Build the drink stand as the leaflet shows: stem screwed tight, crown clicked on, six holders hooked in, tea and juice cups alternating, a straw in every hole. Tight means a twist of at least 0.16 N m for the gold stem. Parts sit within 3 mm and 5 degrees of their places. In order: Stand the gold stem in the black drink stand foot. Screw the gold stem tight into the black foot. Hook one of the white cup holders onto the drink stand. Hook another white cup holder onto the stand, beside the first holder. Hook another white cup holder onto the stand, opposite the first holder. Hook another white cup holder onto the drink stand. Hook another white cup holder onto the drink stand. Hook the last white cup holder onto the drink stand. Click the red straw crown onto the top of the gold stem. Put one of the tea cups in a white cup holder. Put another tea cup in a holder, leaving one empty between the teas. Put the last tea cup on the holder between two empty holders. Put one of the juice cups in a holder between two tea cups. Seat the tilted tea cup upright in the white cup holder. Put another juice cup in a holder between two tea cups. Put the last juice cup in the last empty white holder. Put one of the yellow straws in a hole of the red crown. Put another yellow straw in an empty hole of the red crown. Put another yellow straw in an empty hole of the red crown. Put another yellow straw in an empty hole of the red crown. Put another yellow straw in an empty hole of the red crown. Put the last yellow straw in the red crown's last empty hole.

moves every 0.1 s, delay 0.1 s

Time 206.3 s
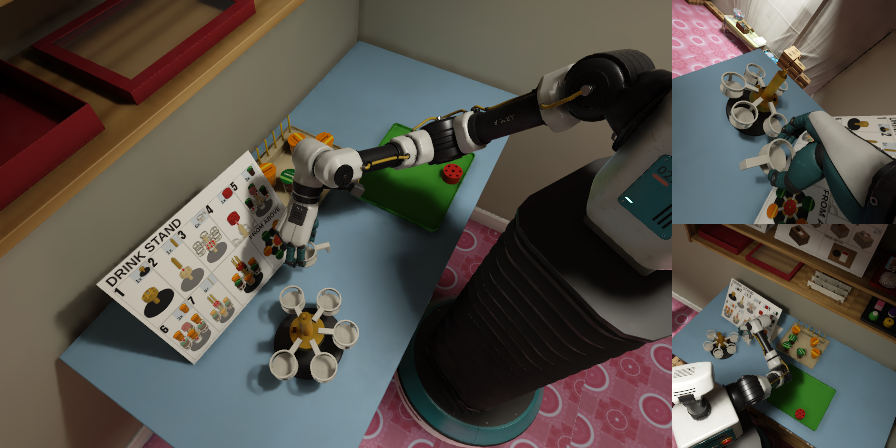C558 R480695354501600499458500409047t515515624i524577625m506579625r490543556l478542551e561660408

R478501447501515501500
R478502446500514501500
R479502447501514501500
R480502450501513501500
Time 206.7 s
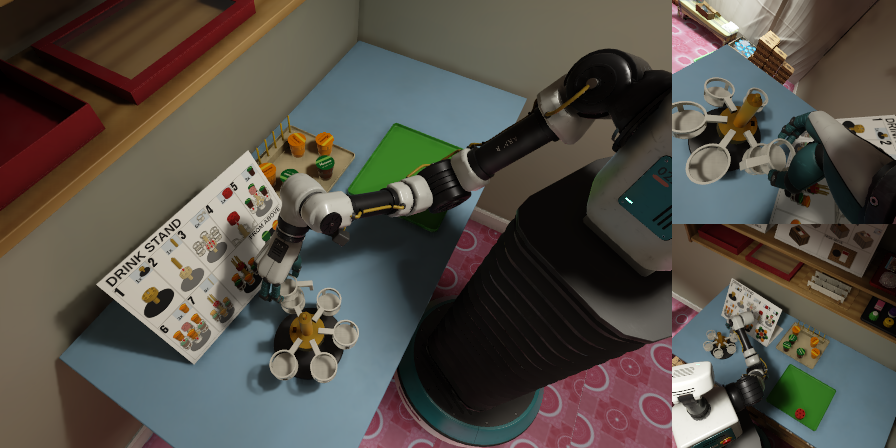C558 R470695332501600499441500420047t515515624i524577625m506579625r490543556l478542551e557665379

R483504457501511501500
R486507466501509501500t500521496
R491509478501506501500
R496510489500503501500
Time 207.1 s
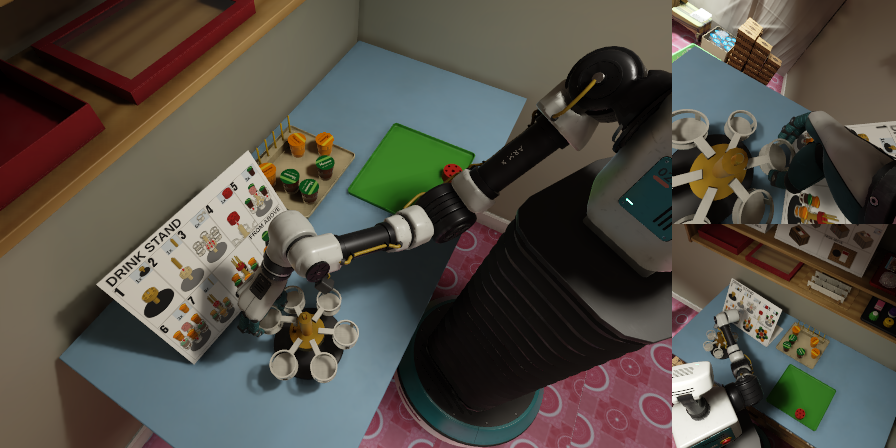C558 R463697316500600500429500429047t515515624i524577625m506579625r490543556l478542551e554661359

R500508497
hold
hold
hold
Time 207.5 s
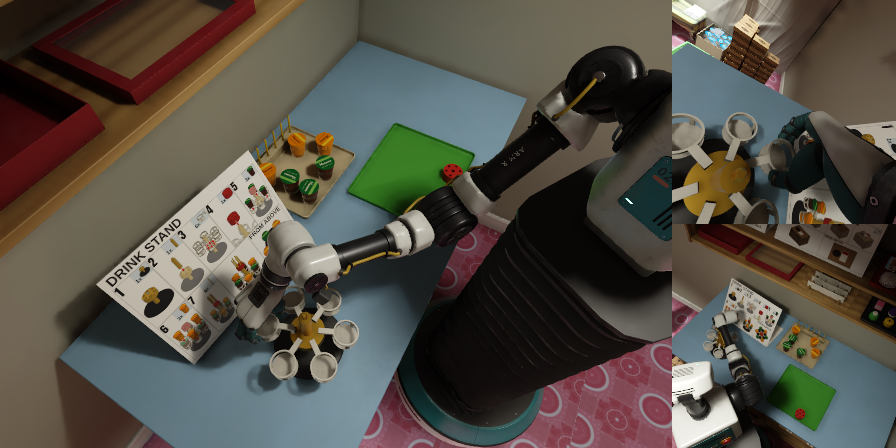C558 R462700314500600500428500430047t515515624i524577625m506579625r490543556l478542551e554660356

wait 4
R502499501
R502500502
R502500502
hold
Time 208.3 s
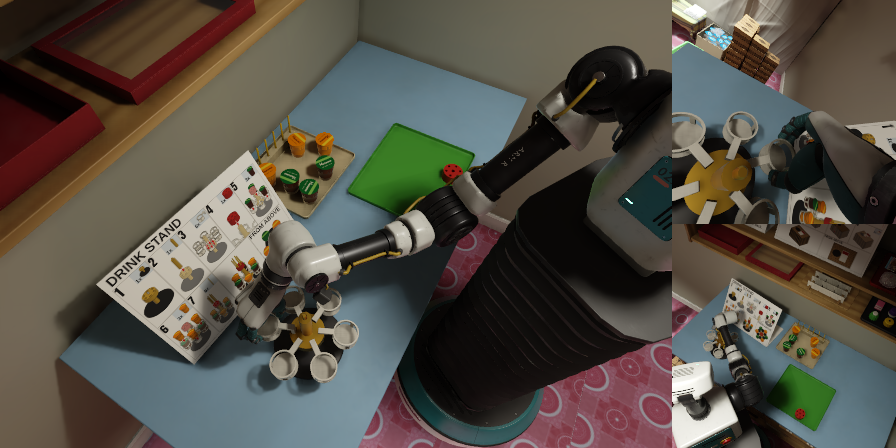C558 R462701315500600500428500430047t515515624i524577625m506579625r490543556l478542551e554660357

hold
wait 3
R500500500501498500500
R500502501501496501500
R500504501
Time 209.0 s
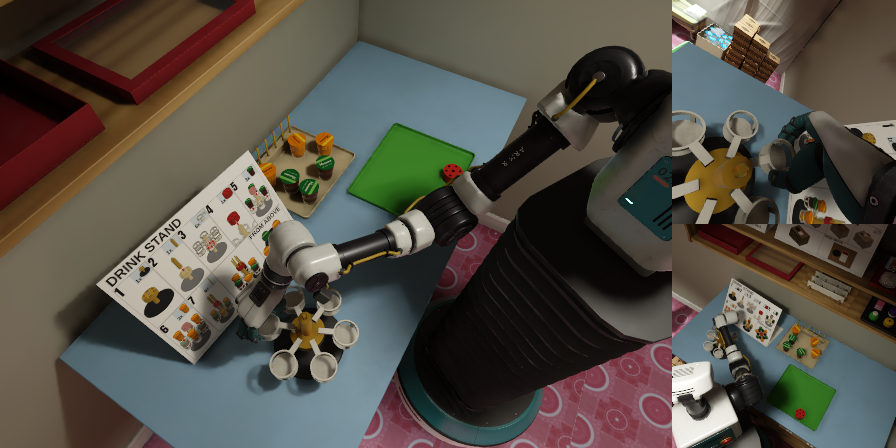C558 R462701315500600500429500430047t515515624i524577625m506579625r490543556l478542551e554660357

R501505501
R501504500
R501503499
R502503499500500501500
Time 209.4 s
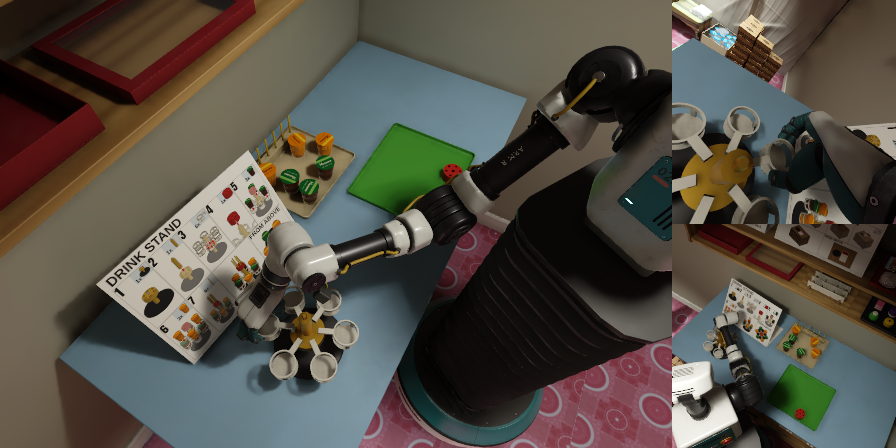C558 R462703315499600501431500428047t515515624i524577625m506579625r490543556l478542551e553660357

R502503499500500502500
R502502500
hold
hold
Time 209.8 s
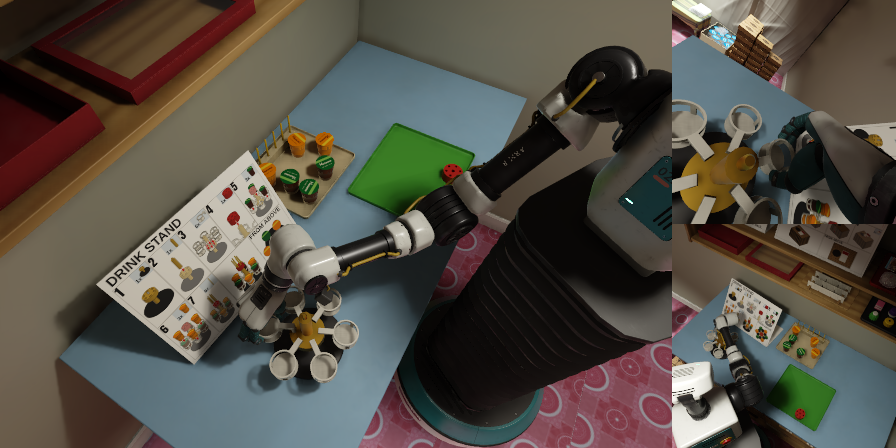C558 R462705315498600501431499428047t514515624i524577625m506579625r490543556l478542551e554660357

R502497499503500505500
R503495498506500508500
R503496497505500508500
R502499498
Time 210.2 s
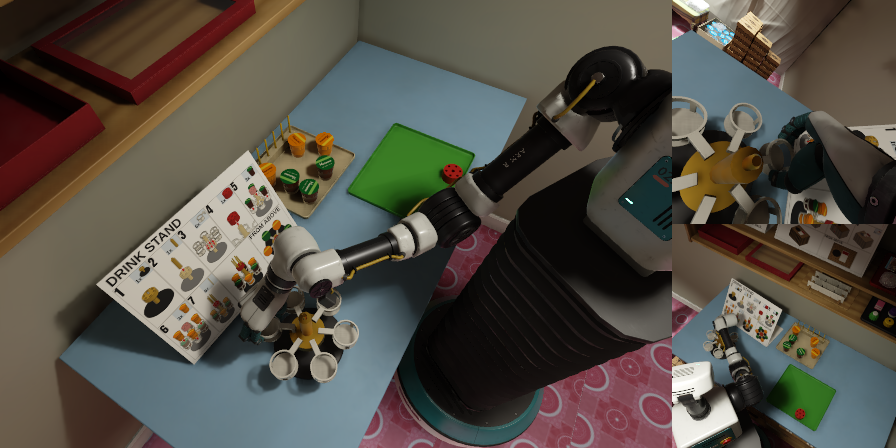C558 R462705315493600504431498428047t514515624i524577625m506579625r490543556l478542551e556662356

R501502500t502521497i498491499m501488497
R501503500500500501500
R501503500
R501502499500500502500t502522496
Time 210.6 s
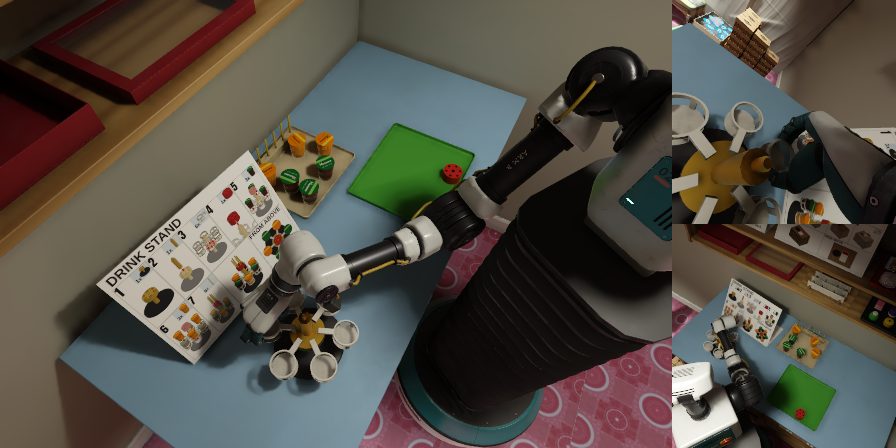C558 R462706315489599506431497428048t514515624i524576625m507578625r490543556l478542551e558663356

hold
hold
hold
R501500499501502502500
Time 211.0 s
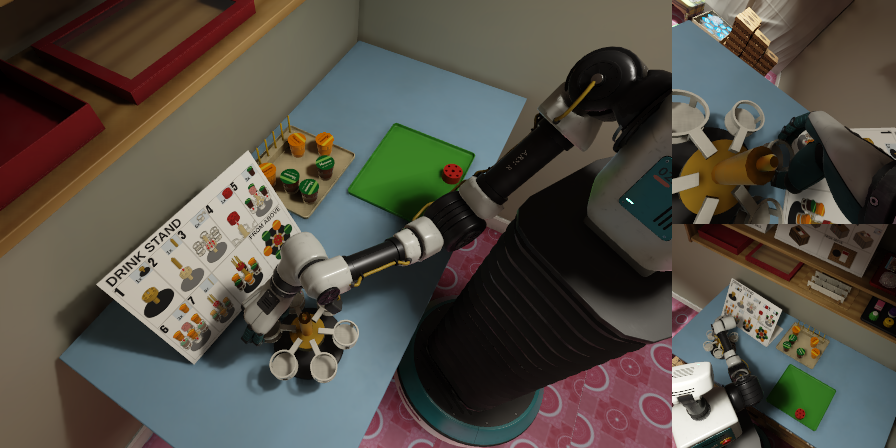C558 R462707315488599506431496428048t515514624i524576625m507578625r490543556l478542551e558663356

R501502499502505504500
R501503498502506506500
R501504498501504505500
R501504499t505523496i499493499m499489497
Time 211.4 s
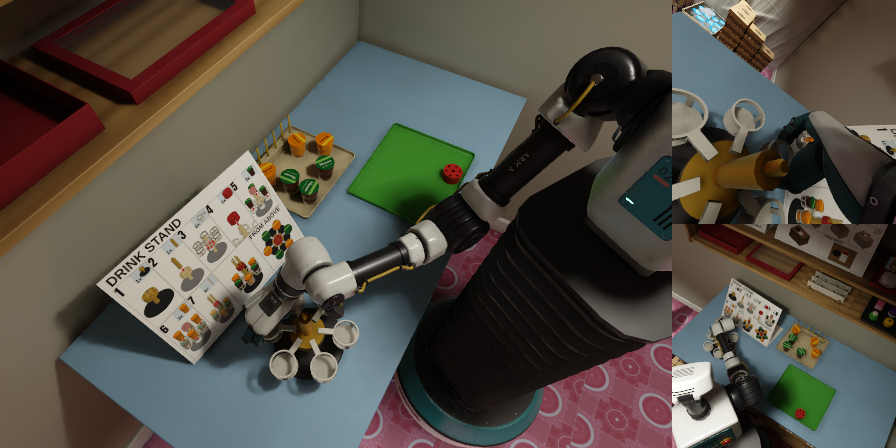C558 R462708315484598509428495431048t513514624i524576625m507578625r490543556l478542551e561664354

R500505499500500502500
R500504499
R501498499500500500500
hold
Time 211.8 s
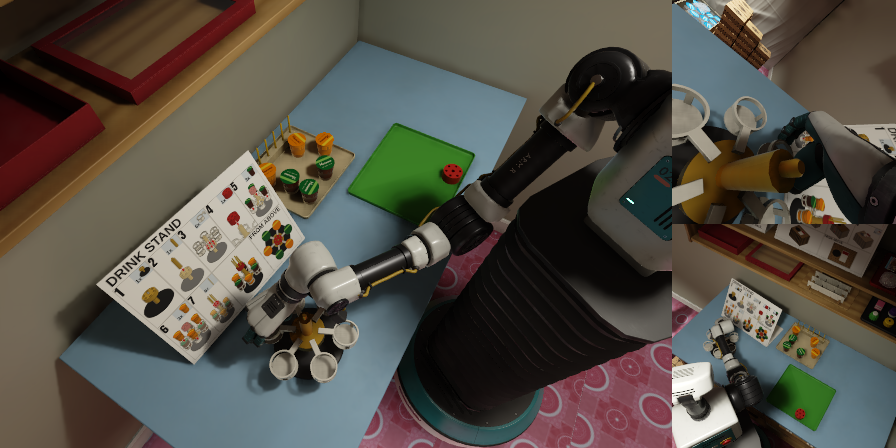C558 R462709315482598509428493431048t513514624i524575625m507578625r490543556l478542551e562665354

R500498499
Rt506523496i498493499
hold
hold
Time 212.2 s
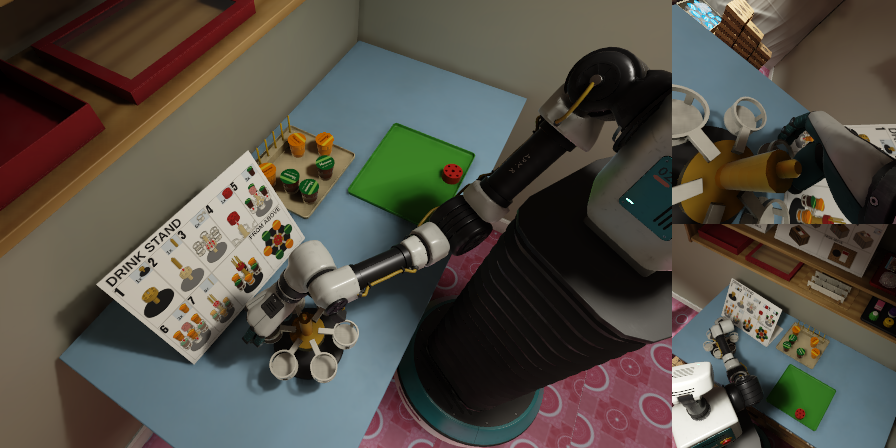C558 R462709315483598510428494431048t514514624i524576625m507578625r490543556l478542551e562665354

R500500499500501501500t505520497i499494499m499490497
Rt502508499i500498500m500496499
Rt500499500i500501500m500501500
R501499498t500498500i500503500m500503500
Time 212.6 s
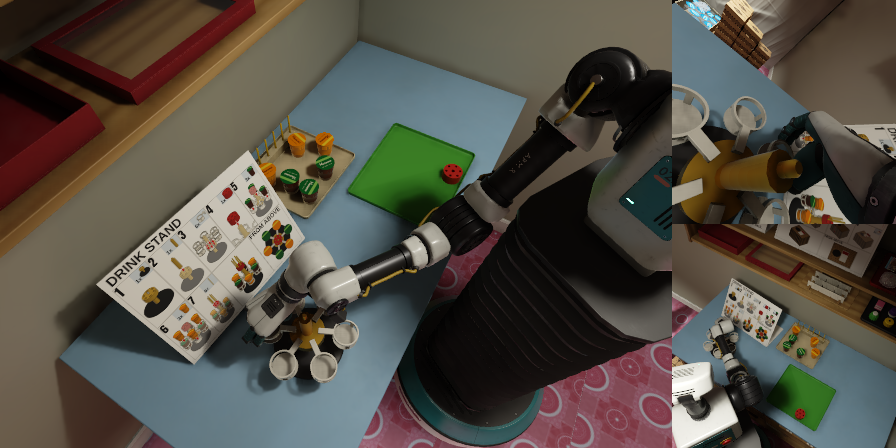C558 R462709315482598510427494431049t514513624i524576625m506578625r490543556l478542551e562665354

R501497499t500496500i500505500m500505500
R501495500t501488500i500516500m500514500r500498504l500500502
R502487501i500513500m500511500r500499504l500499503
R505480504500501499500t501494500r500498507l501498506
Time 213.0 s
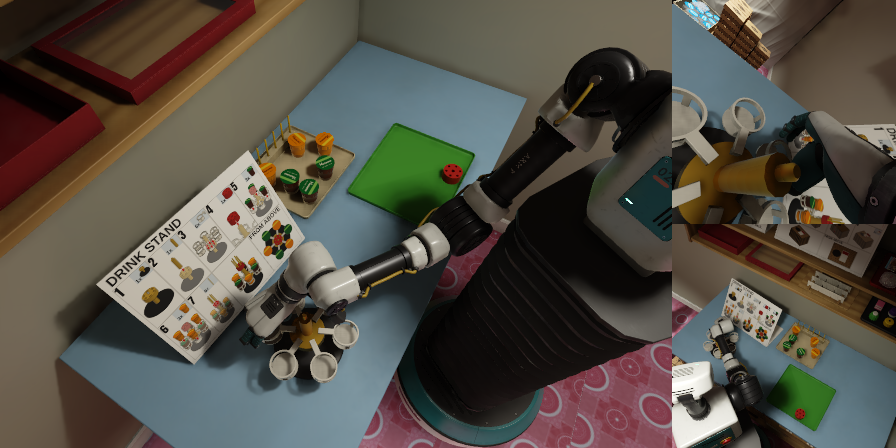C558 R462708315482598510427493432069t514504624i524588626m507589626r490542558l478541552e562665354

R512476514500505497500
R520479526499509496500t500501500r499500503l500500503
R526484537497512495500t500501500r500500502l500500502
R530489543496513494500r500500502l500500502
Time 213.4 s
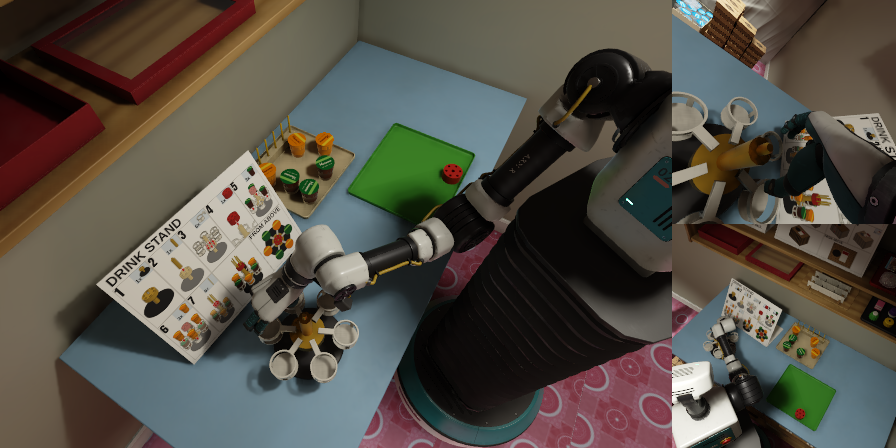C558 R467700322486599510422495438076t515501624i524592625m507592625r490541564l478540557e564667357

R531495544496514494500
R532500544496514494500r500500501
R531504544496514495500
R530507542495513497500
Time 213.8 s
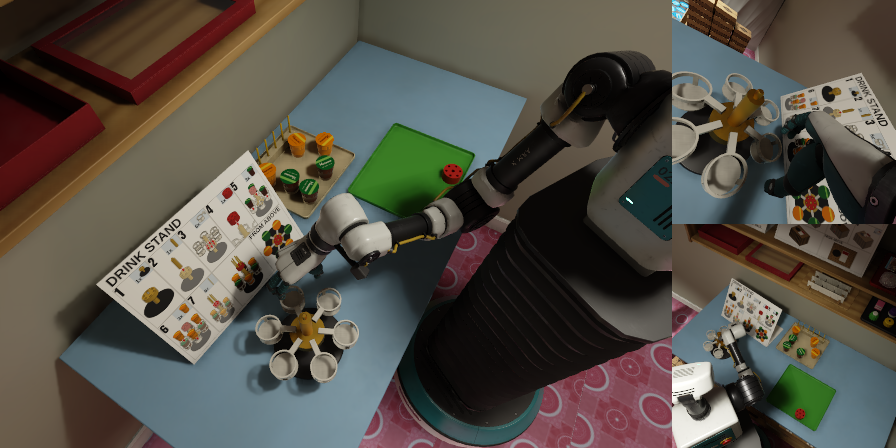C558 R479699339495600505411498454075t515501624i524592625m506592625r490541565l478540559e573674373

R526508536495512498500
R521507528496509498500
R512503515498505498500
R505501505500502499500
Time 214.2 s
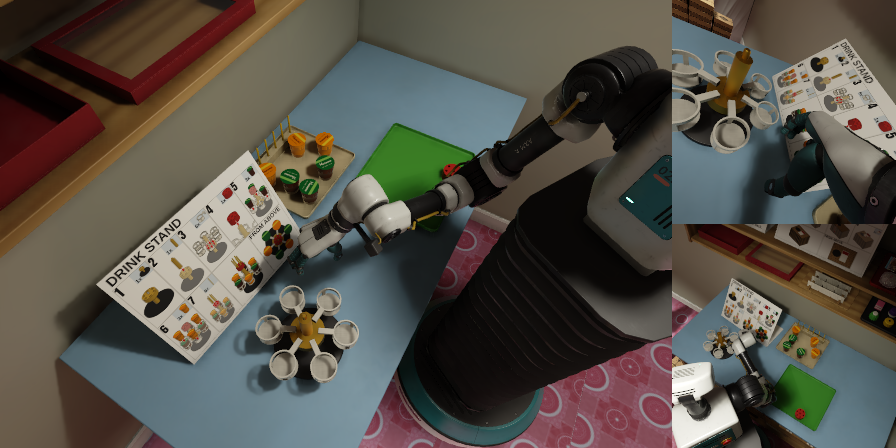C558 R489702353498600500405498468075t515501624i524592625m506592625r490541566l478540559e582676391

hold
hold
R500499499500500500500
B498500500
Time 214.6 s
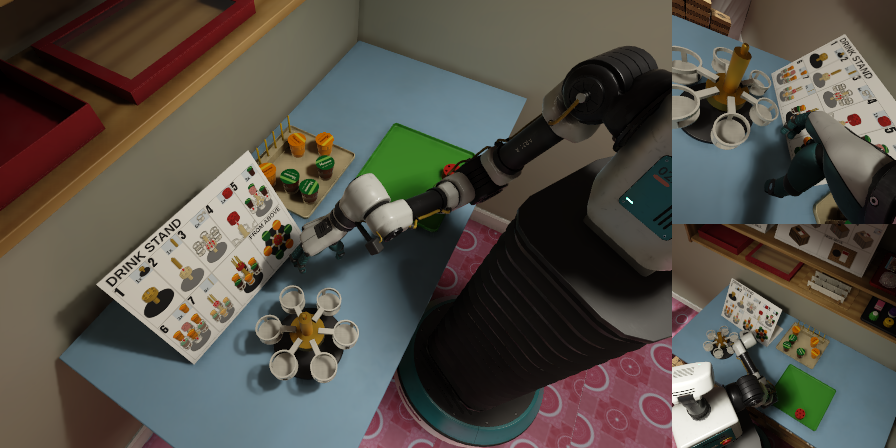C558 R489703353499600500405499469075t515501624i524592625m506592625r490541566l478540559e583676393

B492499500
B482498500
B472497499
R505496502 B463496499
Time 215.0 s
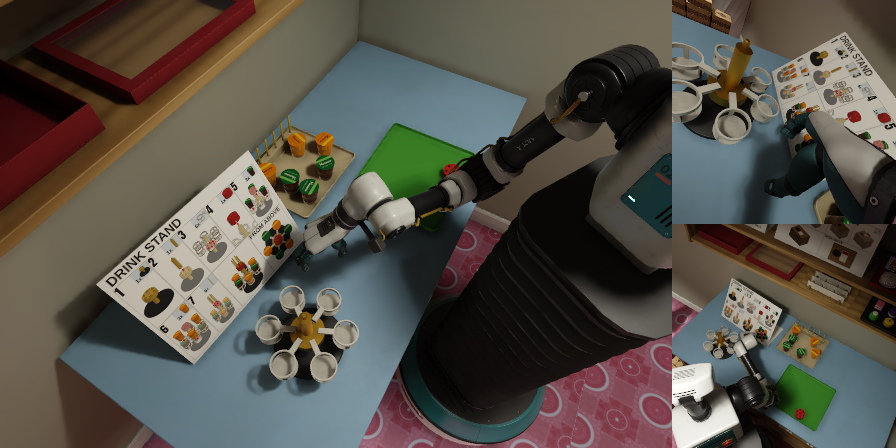C558 R492703355499600500405499469075t515501624i524592625m506592625r490541566l478540559e586676395

B455494499
B447493499
B440493499
B435493499
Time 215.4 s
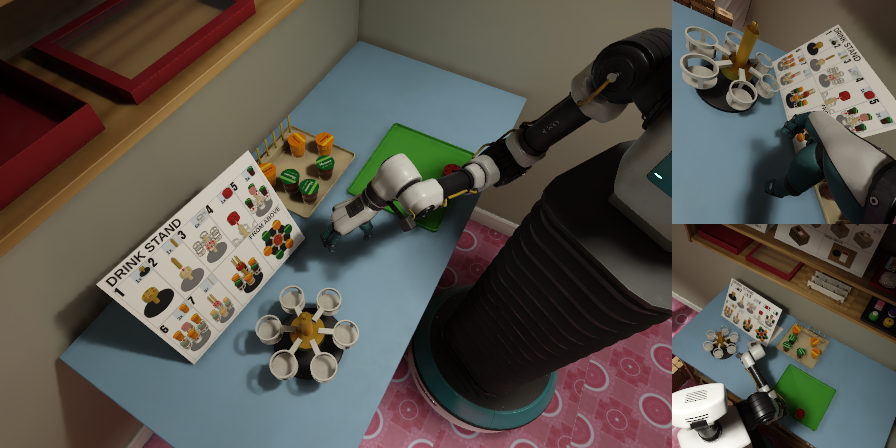C558 R509703368499600500405499469075t515501624i524592625m506592625r490541566l478540559e600676406

B431492498
B429492498
B427492498
B428491499
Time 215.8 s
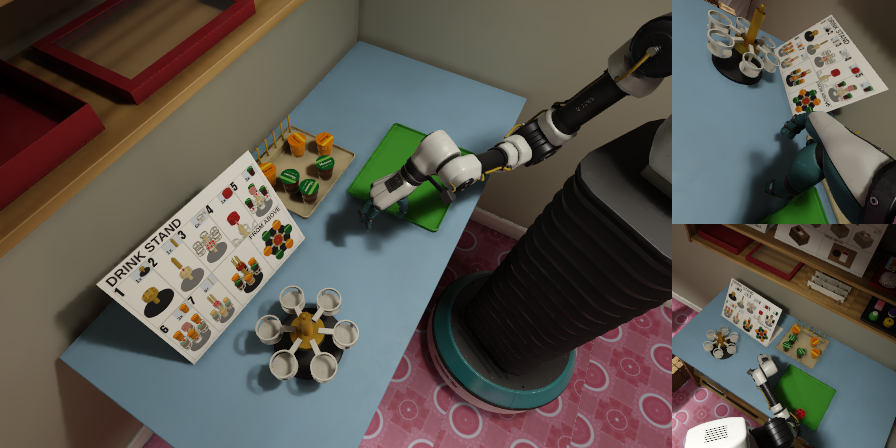C558 R532703386499600500405499469075t515501624i524592625m506592625r490541566l478540559e623676422

B429491499
B432492499
B436493498
B441493498
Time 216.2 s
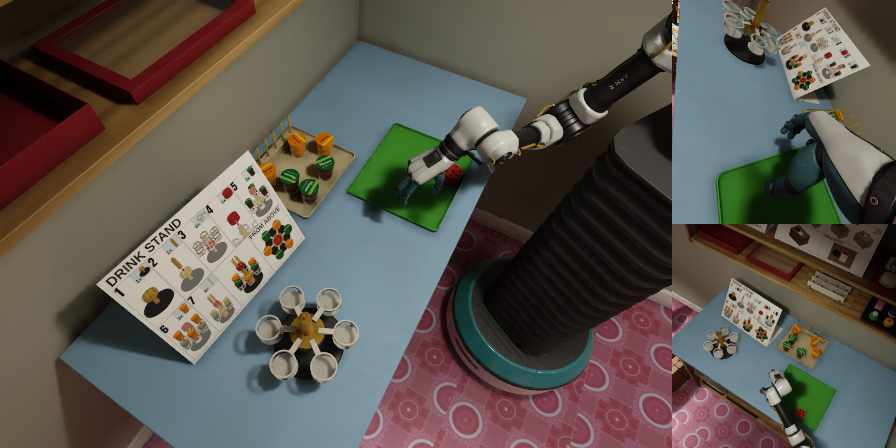C558 R556702404499600499405499470075t515501624i524592625m506592625r490541566l478540559e647676440

B447494499
B454495499
B462496499
B472496499
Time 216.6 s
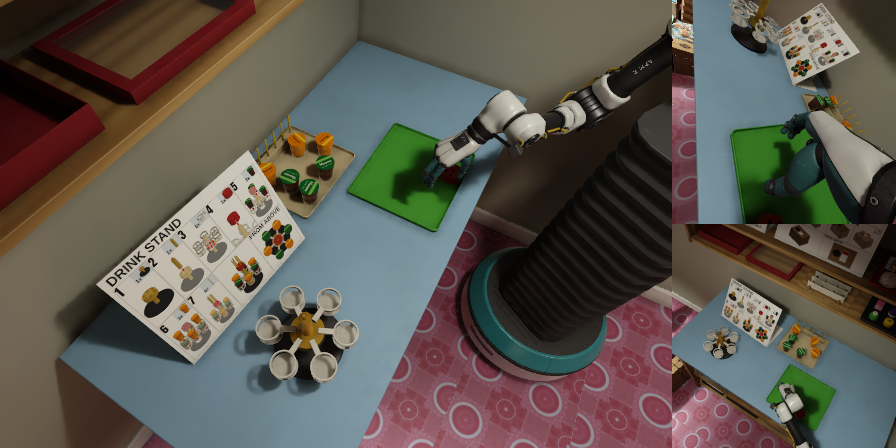C558 R573702416499600500405499470075t515501624i524592625m506592625r490541566l478540559e666676453

B482497500
B491499500
hold
hold
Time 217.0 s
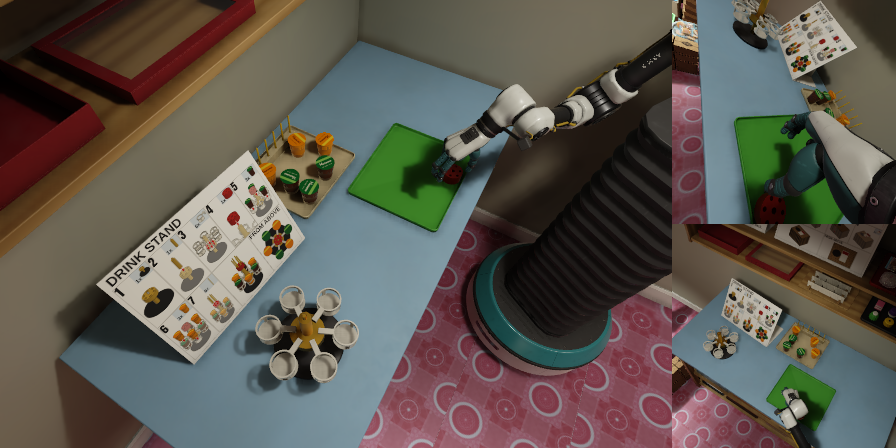C558 R579703421499600499405499470075t515501624i524592625m506592625r490541566l478540559e673676458

hold
hold
hold
R505503507500502500500
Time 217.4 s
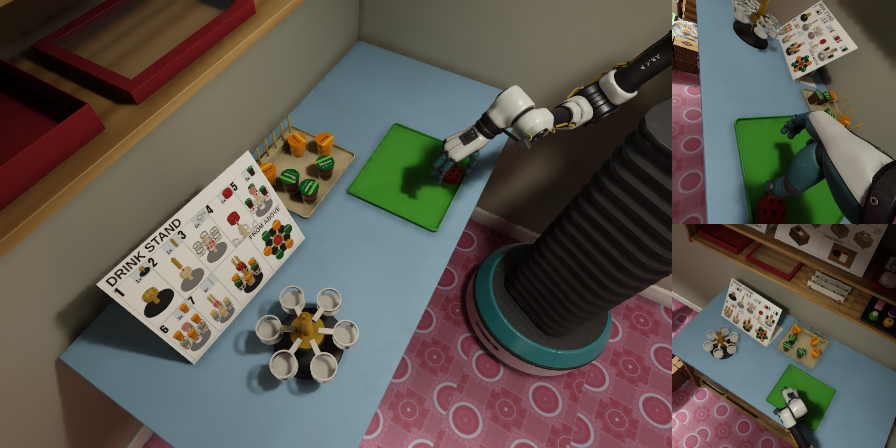C558 R578703420499600500405499470075t515501624i524592625m506592625r490541566l478540559e673676458

R507509515500504500500
R511515524500505500500
R512517529500506500500
R514520532500507499500
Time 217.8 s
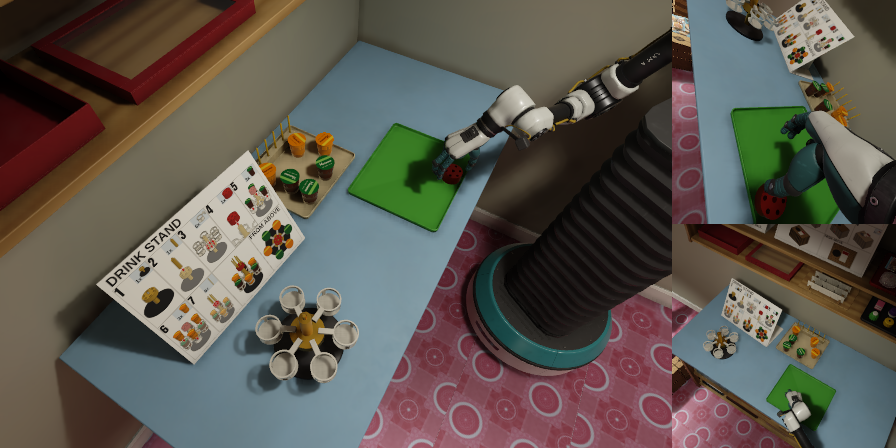C558 R581707427499600500403499475075t515501624i524592625m506592625r490541566l478540559e676675464

R514520532500508499500
R513517527500507500500
R510513521501505500500
R506508514501503500500
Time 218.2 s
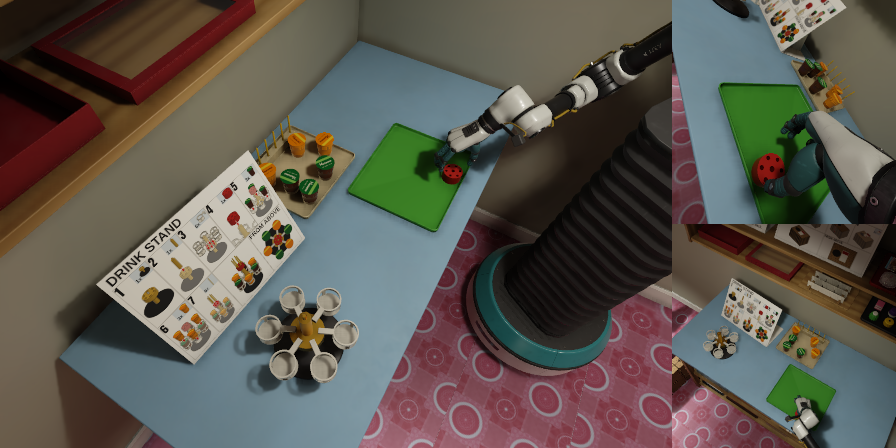C558 R586715439500600499401500485075t515501624i524592625m506592625r490541566l478540559e682671477

R504505508500502500500
R502502503
hold
hold
